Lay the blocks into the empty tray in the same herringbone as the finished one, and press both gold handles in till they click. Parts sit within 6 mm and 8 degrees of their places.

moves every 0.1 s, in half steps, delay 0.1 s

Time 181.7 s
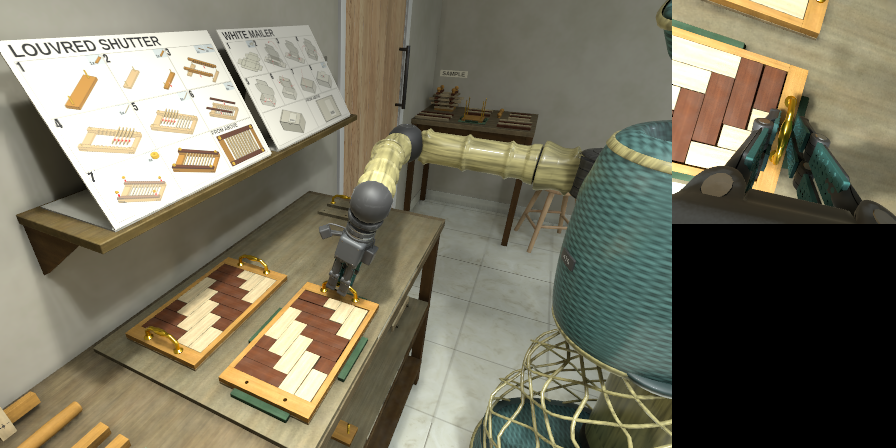C528 R505638439478597511544500590021e554586547

R499486501486500472500
R500484500487500474500e500520500
R500490500494500484500e497514500
hold
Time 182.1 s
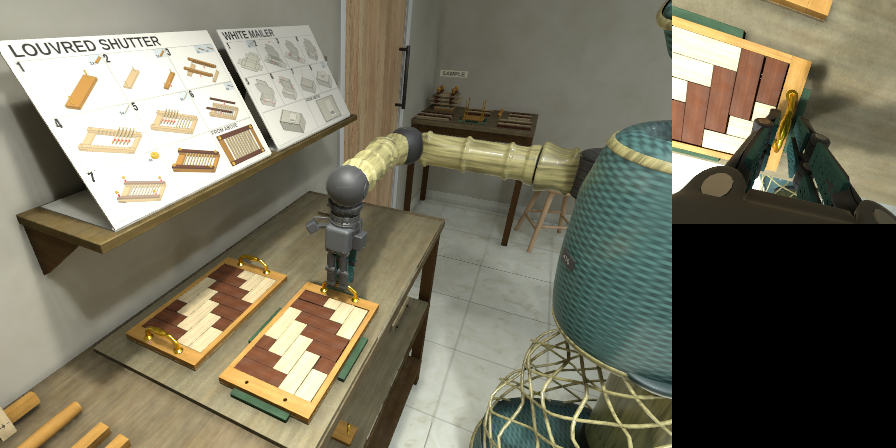C528 R504634439498600501544500590021e555589548

R500500500
R500498500500500500500
R501500501500500500479
R500500500
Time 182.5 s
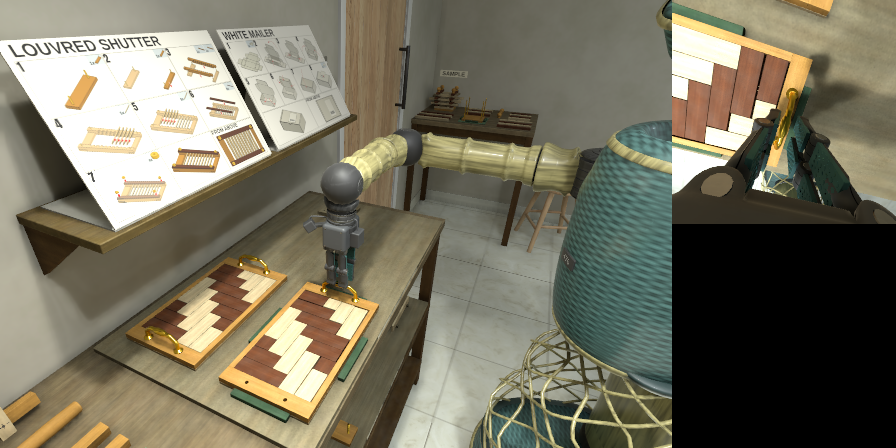C528 R504634439500600500544500590021e554590548

hold
hold
hold
R501508499
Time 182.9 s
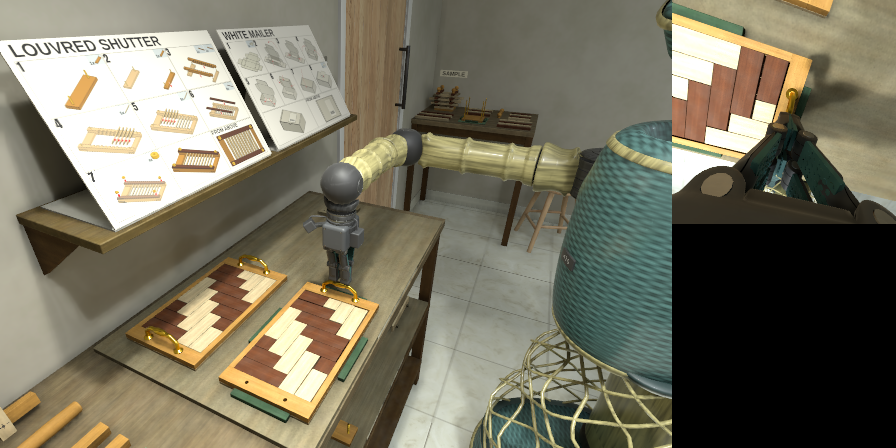C528 R504634440500600500544500590000e554590548

R501514499
R500510500
hold
hold
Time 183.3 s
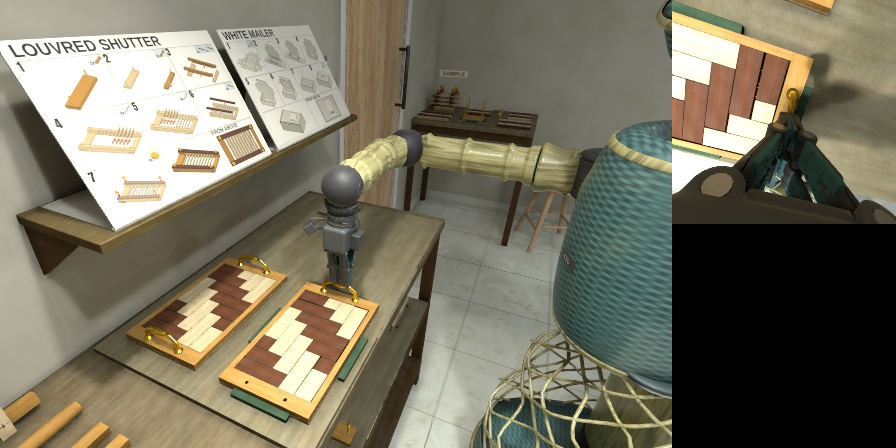C528 R504635439500600500544500590000e554590548

R500512500
R499518501
R499526501
R499532501
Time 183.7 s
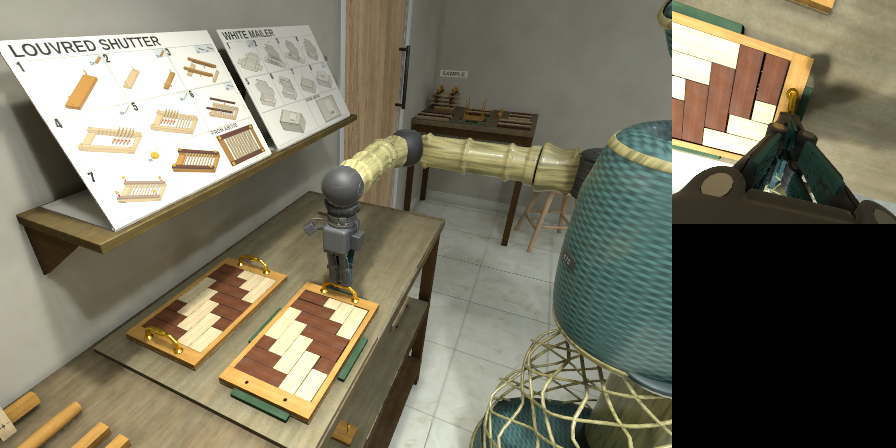C528 R504635439500600500544500590000e554590548

R499540501
R499544501
R499548501
R499546501
R499536501
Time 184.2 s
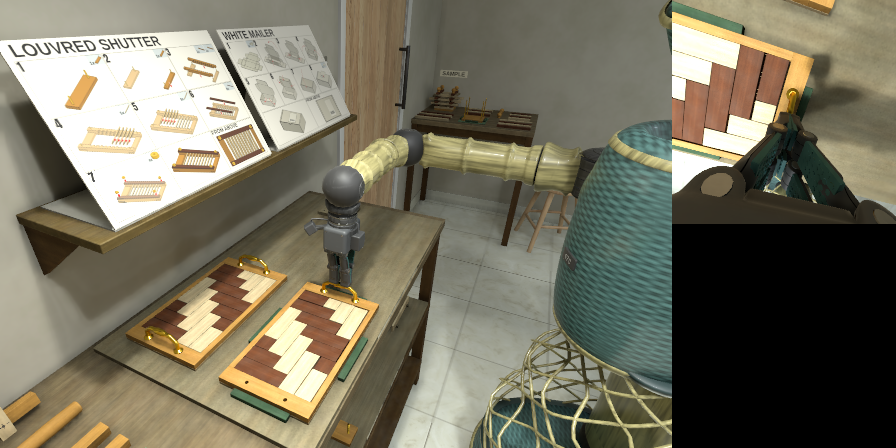C528 R504636439499600500544501590000e555590548

R500524500
R500512500
R500504500e500506500
R500502500
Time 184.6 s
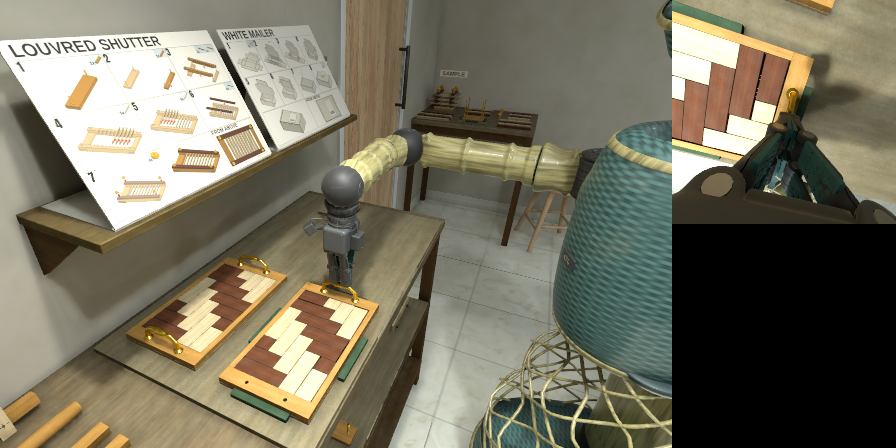C528 R504635439500600500544500590000e554590548

R500502503
hold
hold
R500492500500500500540
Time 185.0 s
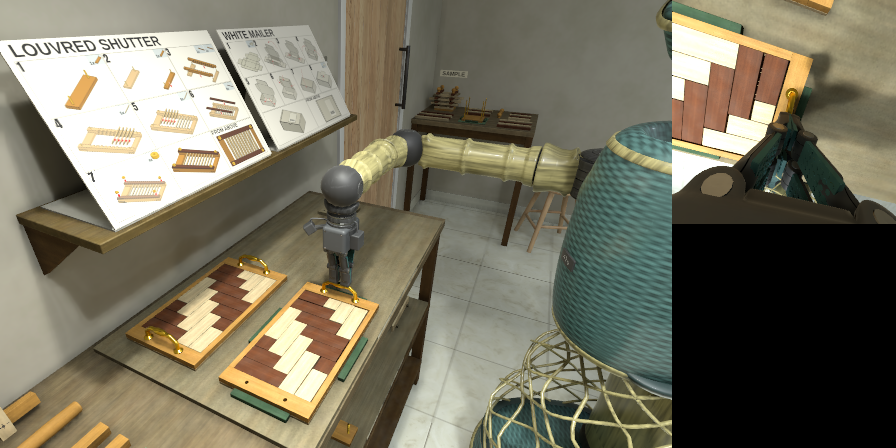C528 R504635440500600500544500590000e555591548

R500482503
R501482518501500501500
R502490541503500503500
R503496565501500504500e530500551
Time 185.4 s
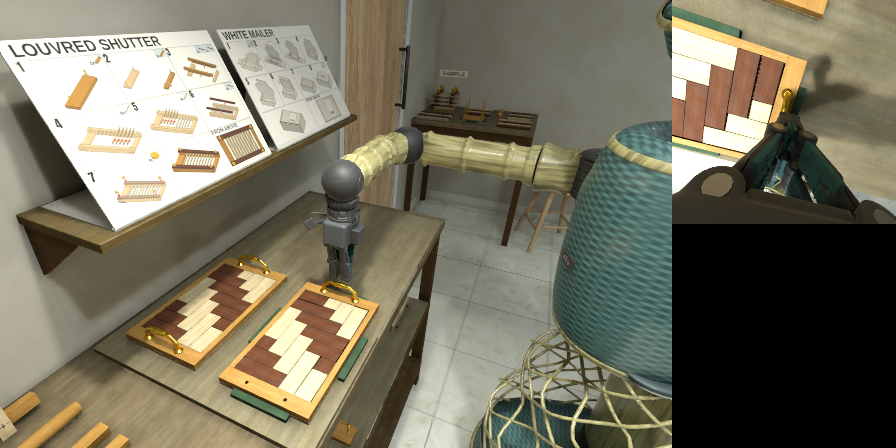C528 R504633442499600501544500590000e555589550

R502496585503500506500e542504567
R504496602504500507500e552498575
R505496609504500507500e560496581
R505496612504500507500e563498578
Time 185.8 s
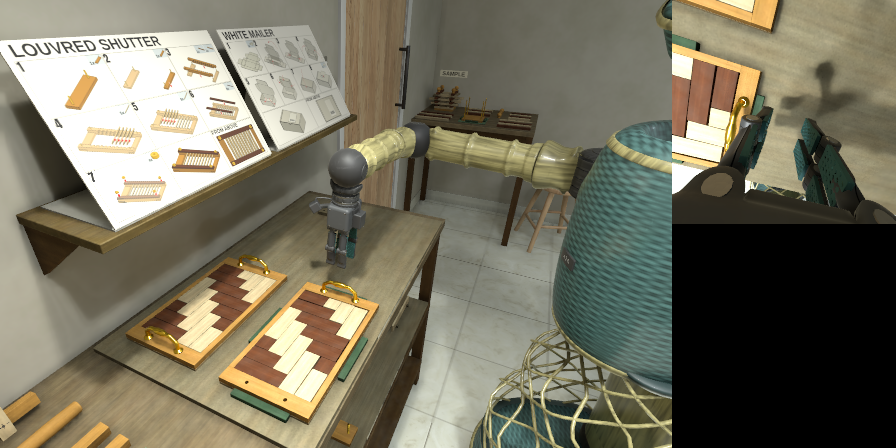C528 R505632462494600502544500590040e564588563

R503496613504500507500e566498575
R503498611504500507500e568498571
R505496615505500509500e573494568
R505498615505500509500e573500566
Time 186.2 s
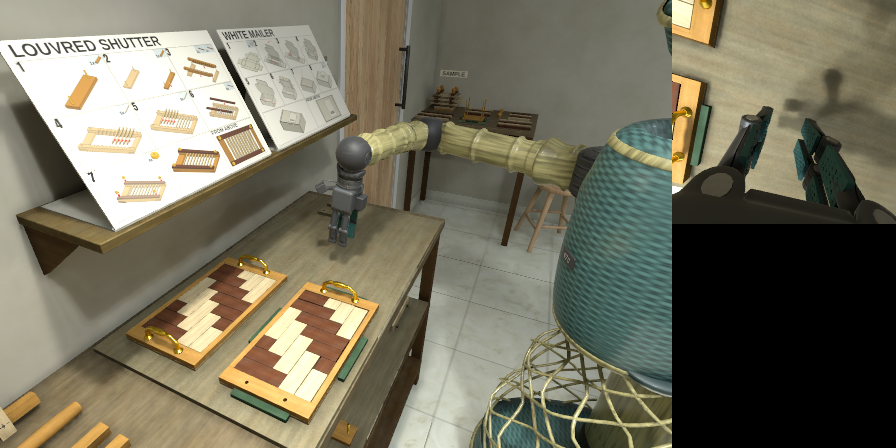C528 R506631486488599505544501590040e579588580

R503498613505500506500e574502560
R505498612505502506500e574500554
R505498612504502507500
R505496612505500509500
